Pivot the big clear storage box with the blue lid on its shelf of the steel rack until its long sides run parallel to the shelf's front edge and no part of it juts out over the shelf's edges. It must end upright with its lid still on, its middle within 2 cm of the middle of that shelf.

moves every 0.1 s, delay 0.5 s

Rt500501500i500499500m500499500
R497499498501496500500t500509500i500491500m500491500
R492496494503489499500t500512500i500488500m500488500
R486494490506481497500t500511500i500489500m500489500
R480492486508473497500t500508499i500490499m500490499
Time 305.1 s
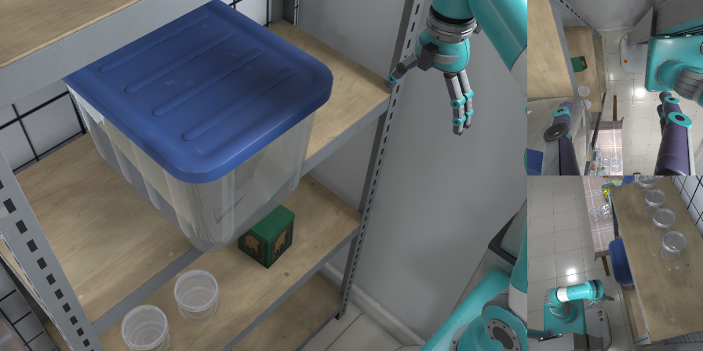C550 R561641406500600500570500428106t500437622i510562623m490562623e590620359

R477490484509469497500t500507499i500490499m500490499
R476490484510469496500t500506500i500489500m500489500
R476490484510469496500t500506500i500489500m500489500
R475490483510468496500t500507500i500495500m500495500
R475491483510468495500t500508500i500496500m500496500
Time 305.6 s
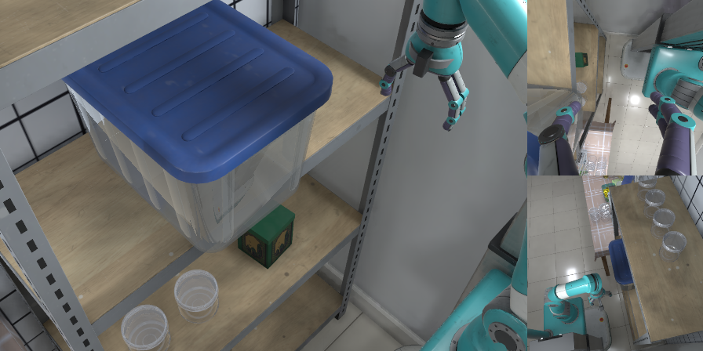C550 R555639402502600508587502450085t500450623i510549624m490549624e589620356

R475491483510469495500t500501500i500499500m500499500
R474492483510469495500t500505500i500491499m500491499
R473492482511469494500t500501500i500499500m500499500
R472493481512470493500t500504500
R471494481512471493500t500507499i500497500m500497500
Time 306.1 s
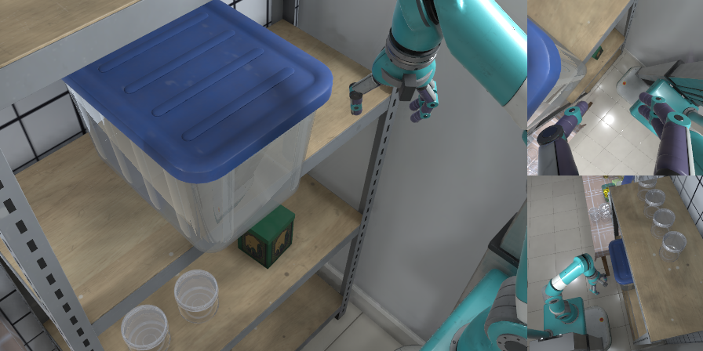C550 R542634393500596529600498508063t500460622i510537623m490537623e587620352

R470494481513471493500t500502500i500501500m500501500
R469495480513471492500
R467497479514472490500
R466499478516472490500
R465502478517473489500
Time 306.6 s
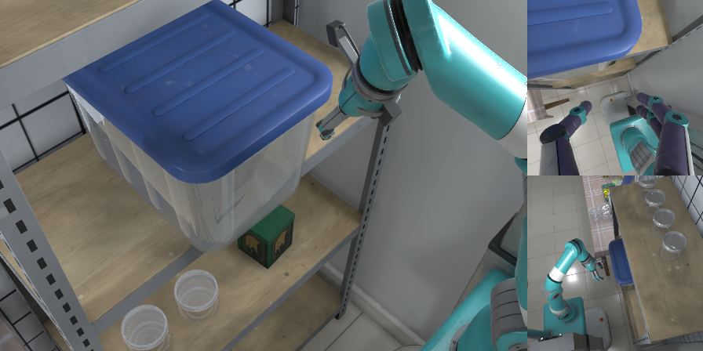C550 R526629383490588546578478559055t500464622i510534623m490534623e583620348

R465504478517475488500
R464506478518476487500
R463509479519477486500
R466511482518480487500
R471511485515483488500
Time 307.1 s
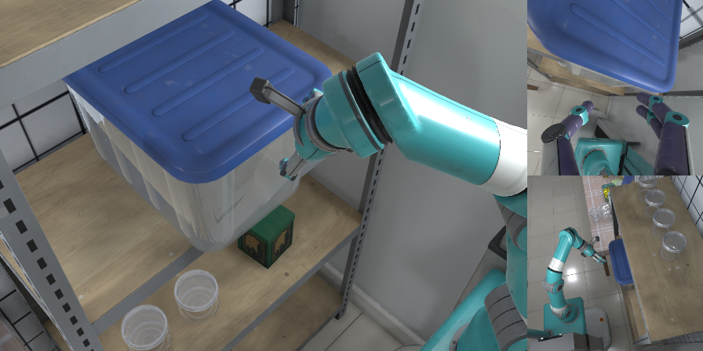C550 R508628372477576561533447578055t500465622i510534623m490534623e575623343

R479510489511488491500
R485508493508492494500
R491505496505495496500
R496502498503498498500
R499500500
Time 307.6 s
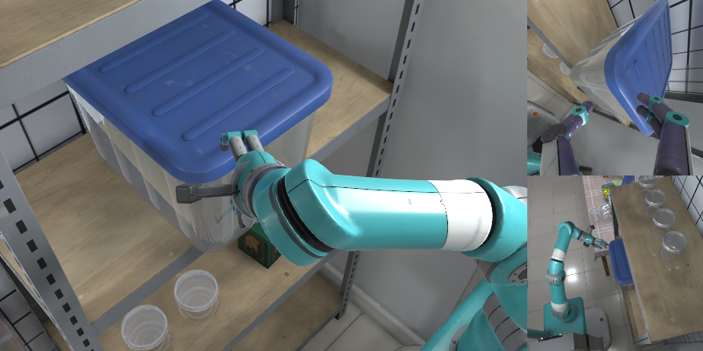C550 R490633362468560573487421560055t500465622i510534623m490534623e565627336

hold
hold
hold
R495503512500502500500t500505500i500495500m500495500
R490505524500504500500
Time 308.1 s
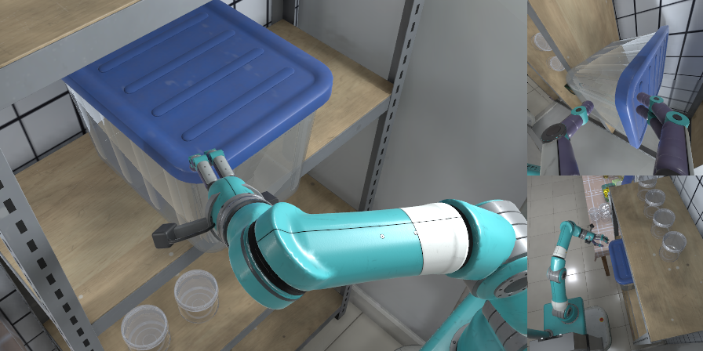C550 R485635360466556576477417551055t500465622i510534623m490534623e563629334

R489505526500505500500t500505500i500495500m500495500
R493503519500504500500t500505500i500495500m500495500
R497501509t500505500i500495500m500495500
Rt500505500i500495500m500495500
Rt500505500i500495500m500495500
Rt500505500i500495500m500495500
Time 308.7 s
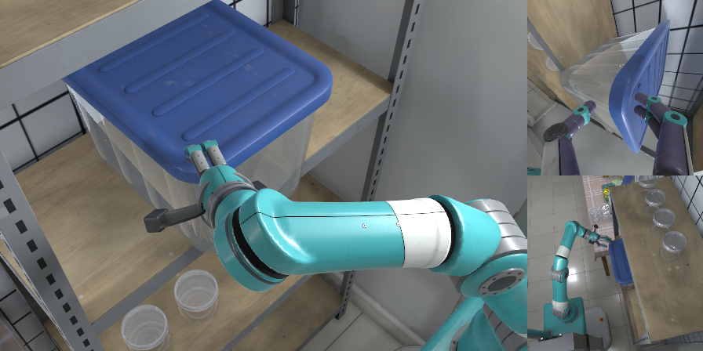C550 R482637368470556577479417552047t500469622i510530623m490530623e558631337

Rt500506500i500495500m500495500
Rt500506500i500499500m500495500
Rt500506500i500501500m500495500
Rt500505498i500495499m500496499
Rt500514494i500487496m500489496
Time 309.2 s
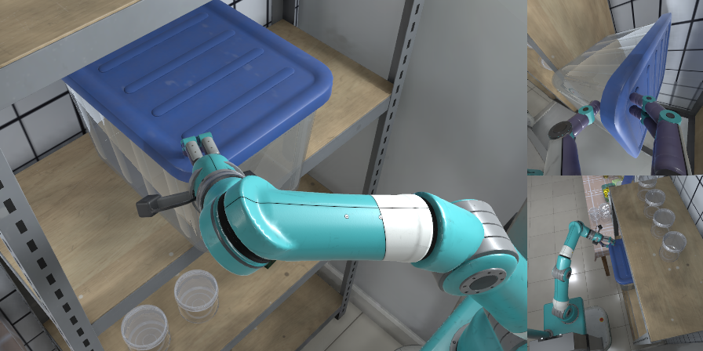C550 R481637370471556578480417552033t500476622i510524623m490523623e557632337

Rt500522489i500480493m500482493
R502500500t500523489i500480493m500481493
R510500499t500523489m500481493
R521501499
R536502501
R547503505
R550503509498500499500
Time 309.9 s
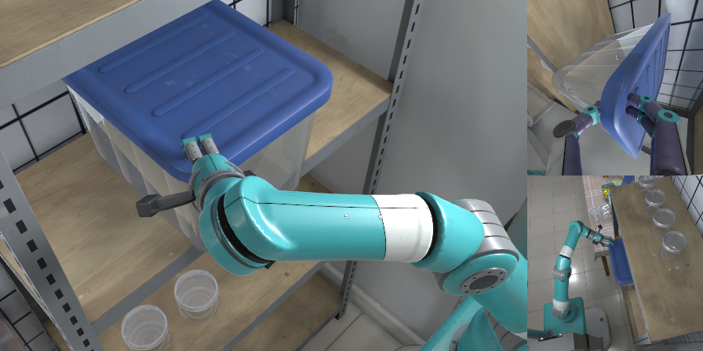C550 R481637370471555578481417552024t500482621i510521622m490520623e557632337

R549503513498500499500
R547502518
R546502523498501499500
R544502527t500521490i500483496m500480492
R542502530497501498500
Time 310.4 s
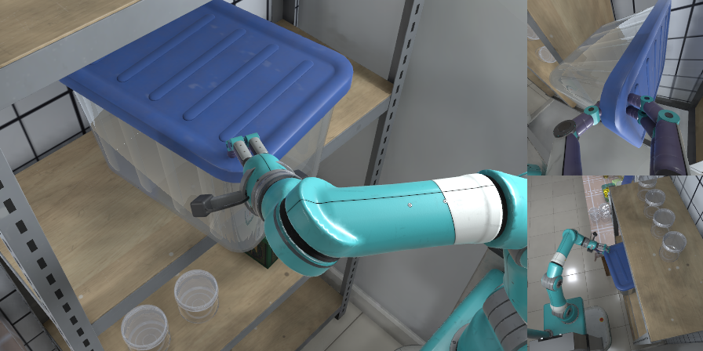C550 R500637372469554578480416550024t500483621i510521621m490520623e581621341

R539502534497500498500
R536502537498498499500
R533503539498495499500t500520491i500483497m500478491
R529503538498492499500
R522501533499490499500t500517493i500480495m500476491
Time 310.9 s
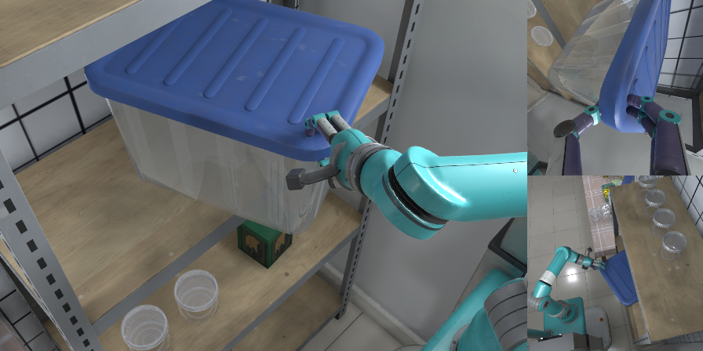C550 R524637384467554577479416550023t500483621i510520620m490521623e607619346

R517500527499490500500
R513501525499491500500
R511501526500492499500
R510501527500493499500
R510501527500493499500
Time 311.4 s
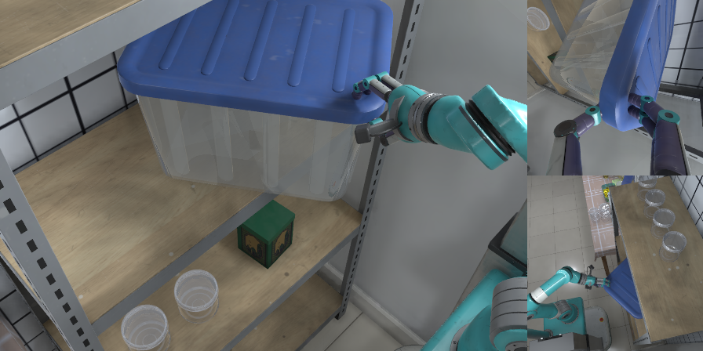C550 R540638402457556571471417548023t500485620i510522622m490522623e622623334

R510500527500493499500
R510500527500492500500
R510500529500490500500
R511500532500489499500
R512499537500486499500
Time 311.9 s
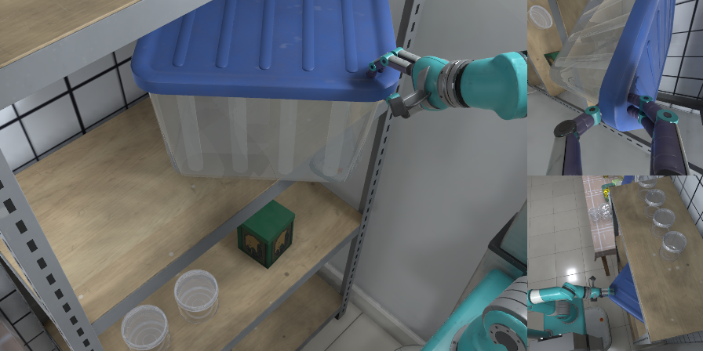C550 R546638414446556563463417542022t500484620i510521623m490521623e612623325

R513498541500484500500
R508499545500483500500t500521491i500482494m500480492
R500499543500483500500
R485500528500487500500
R471500510501492500500
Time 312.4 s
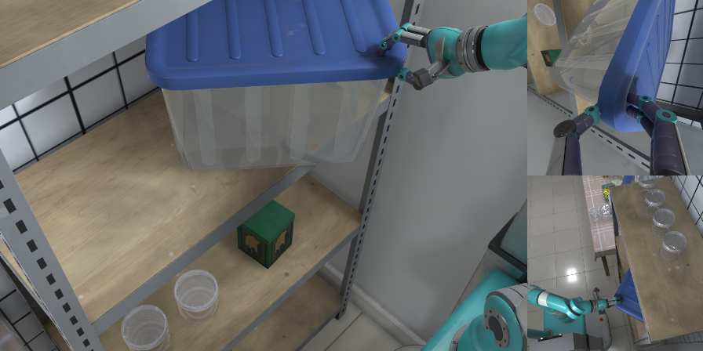C550 R552637429434556550455417534023t500482621i510520623m490520623e600619337

R464500496501495500500
R462500492500496500500
R464500490
R465500489500499500500
R463500489i500485494
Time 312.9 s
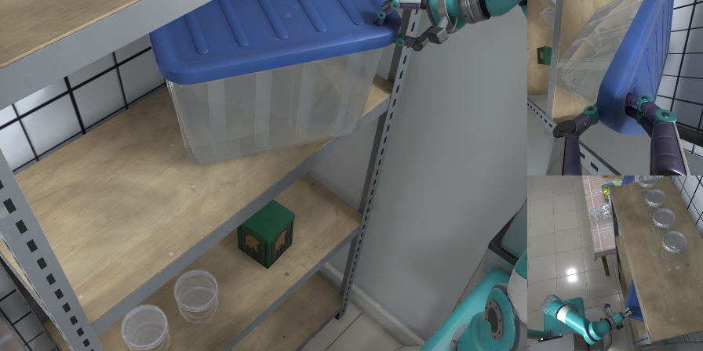C550 R549637445423556532449417522023t500481621i510519623m490518622e597621363

R462500490
R463500491500500501500
R464500491
R469500493
R475500495
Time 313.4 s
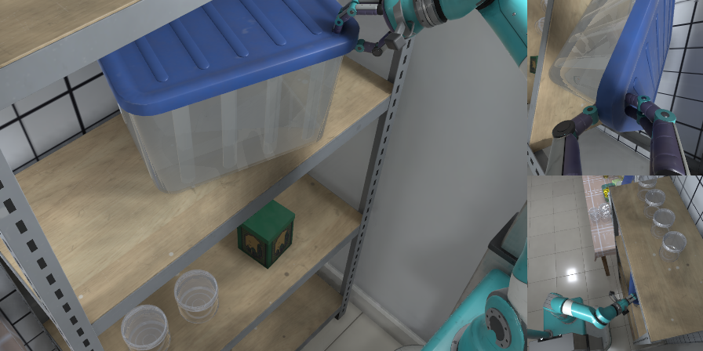C550 R531637440422556528447417519023t500481621i510518623m490519622e593621363

R483500497
R488500498
hold
R496500500
hold
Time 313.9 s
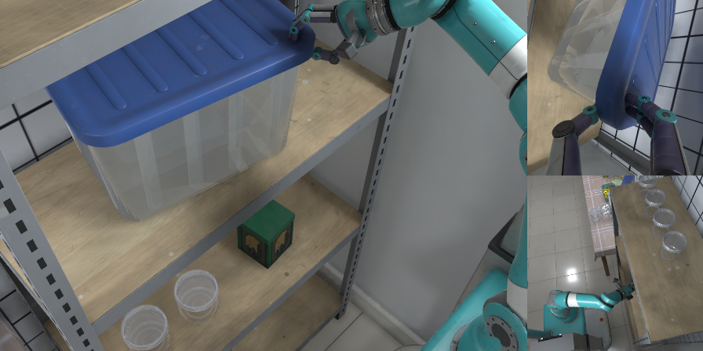C550 R515637435422556527447417518024t500481621i510518622m490520623e589622363

hold
R501500507500499500500
R504500514500497500500
R509500520499495500500
R514499522499495500500i500485496m500479491
R517499521500495501500
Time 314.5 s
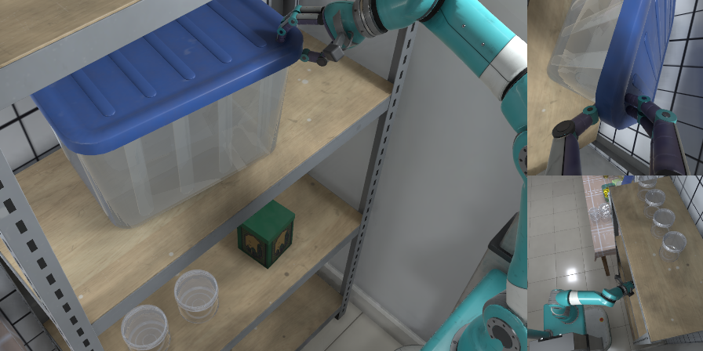C550 R512637435422556528447417518024t500481621i510518622m490520623e588622364

R518499518500494501500
R516499514500495500500
R513499510500496500500
R510499506
R507499503500499500500
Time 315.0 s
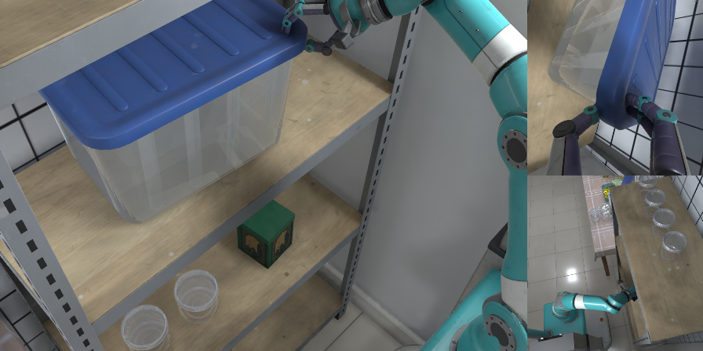C550 R516637443420556520445417513024t500481621i510519622m490520623e587626375

hold
hold
R501499500i500484495m500478490
hold
R501499500500501500500
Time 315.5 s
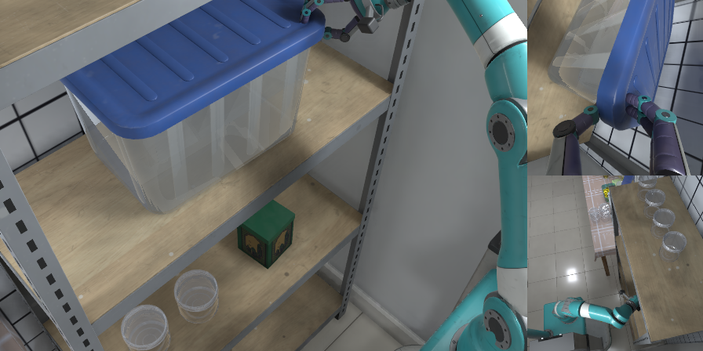C550 R523637448418556513445417509024t500482621i510519623m490520623e587630382

R498499497500504500500
R495499492500506500500
R491500483500507500500
R487500475499508500500
R485499474499507499500
R484499478500506500500
R483499485500505500500
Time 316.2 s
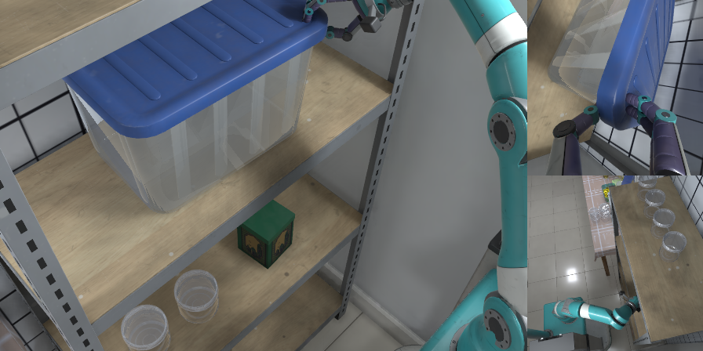C550 R523637448418556516445417510024t500482621i510519623m490520623e588628379

R484500490499504500500
R487500494499503500500
R491500497500502500500
R494500500500502500500
hold
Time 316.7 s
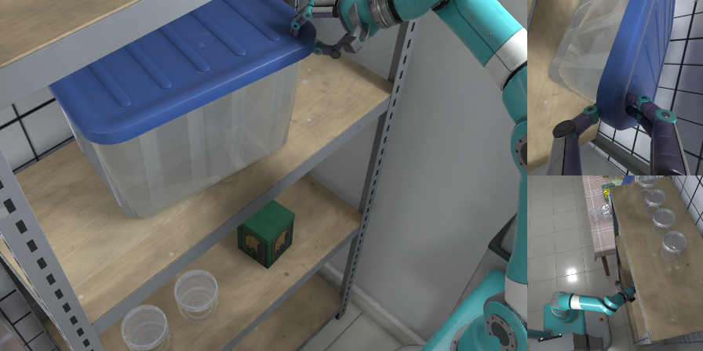C550 R516637437421556525447417516024t500481621i510519623m490520623e589622365

R498500501
hold
R499500502
R501500508499499500500
R504500515499497500500
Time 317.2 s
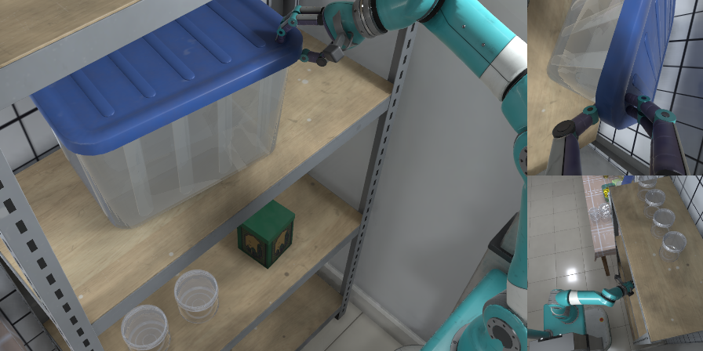C550 R512637434422556528447417518024t500481622i510518623m490520623e588622364

R509500521500495500500
R514500522500495500500
R517500521499494500500
R519500519499494500500
R518500515500495500500
R515500509500497500500
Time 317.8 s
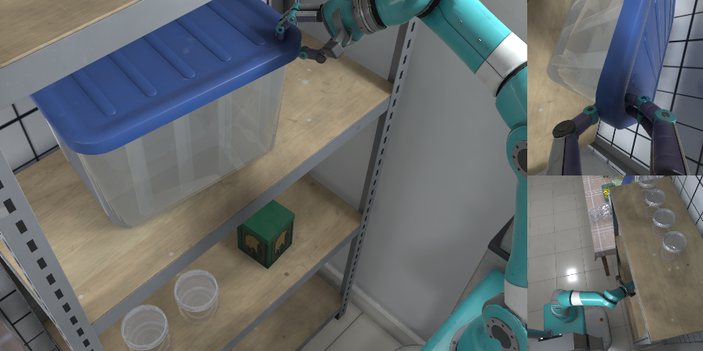C550 R512637438421556524446417516024t500481622i510518623m490520623e587624370

R510499505500498500500
R507499503
hold
R502499500500500499500
hold
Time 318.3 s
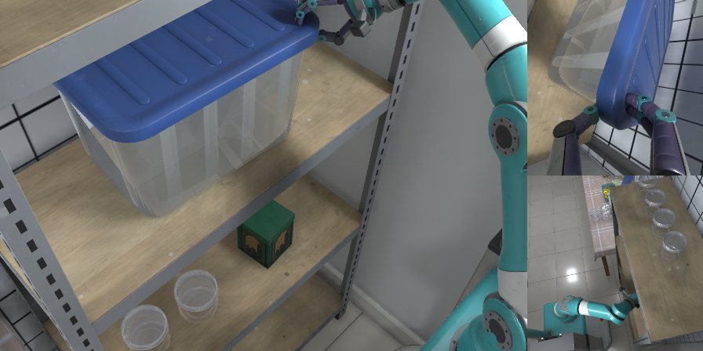C550 R521637447418556515445417510024t500481621i510519623m490520623e587629381

hold
R502499500t500516494i500488496m500483492
R503499500t500506498i500496499m500494498
R503499499t500499500i500501500m500501500
R504499499t500498500i500502500m500502500
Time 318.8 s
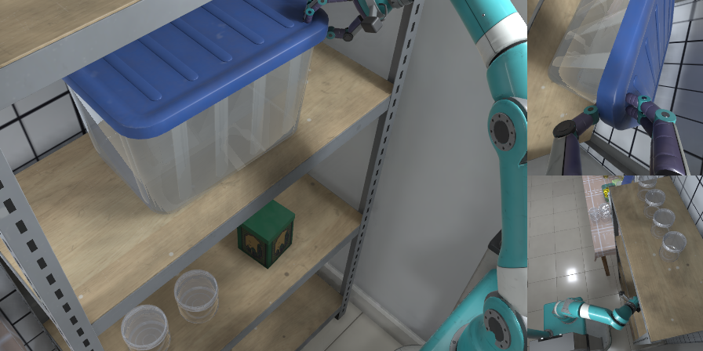C550 R523637448418556513445417509024t500482621i510519623m490520623e588629382

R508498498t500497500i500503500m500503500
R513497496t500496500i500504500m500503500
R524495489t500487500i500512500m500511500
R534494482t500477500i500519500m500518500
R536494476t500476500i500522500m500521500
R533495474t500485500i500515500
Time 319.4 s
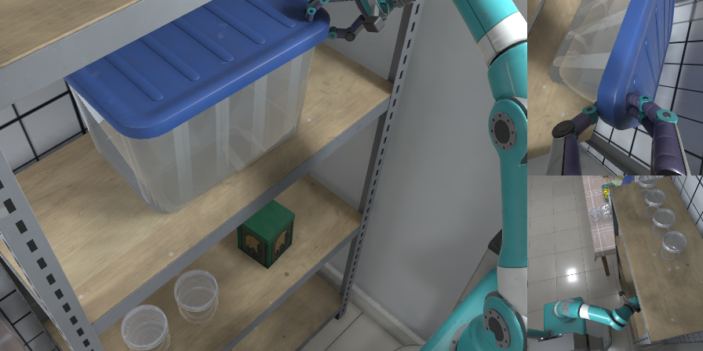C550 R524637448418556513445417509029t500479622i510521623m490523623e588629382

R526497476
R520498479
R513499486
R507499491
R503500496
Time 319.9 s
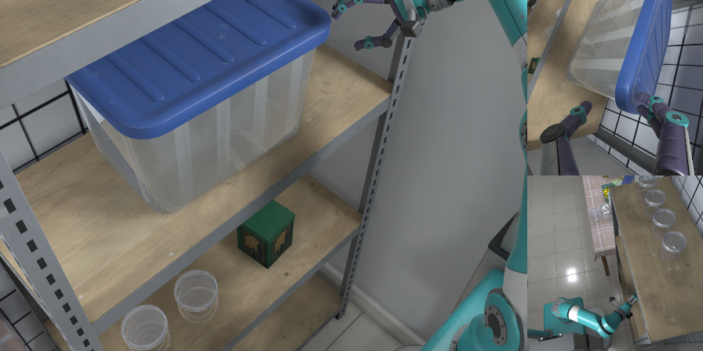C550 R540634440418556514445417509072t500456622i510542624m490542624e596622368

hold
hold
hold
hold
hold
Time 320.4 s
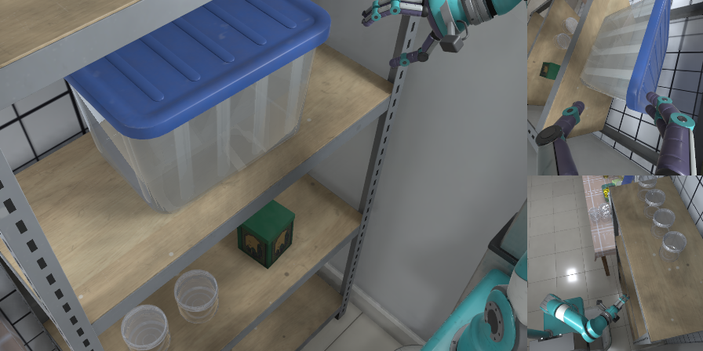C550 R548633432418556514445417509079t500453622i510546624m490547624e598620361

hold
hold
hold
hold
hold
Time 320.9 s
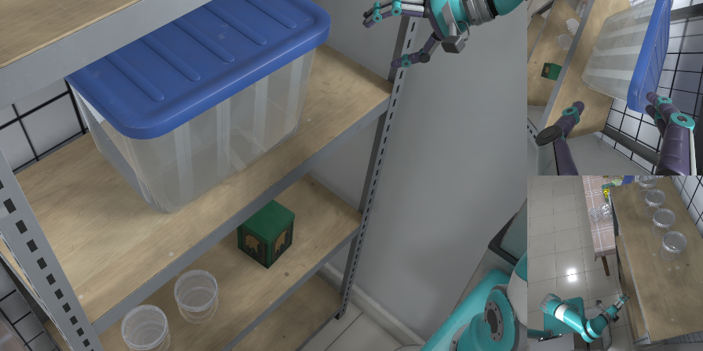C550 R548633431418556513445417509080t500453622i510546624m490547624e598620361

hold
hold
hold
hold
hold
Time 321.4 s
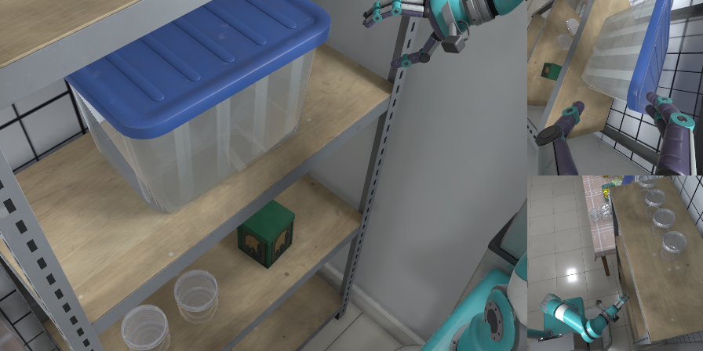C550 R548633432418556513445417509080t500453622i510546624m490547624e598620361

done
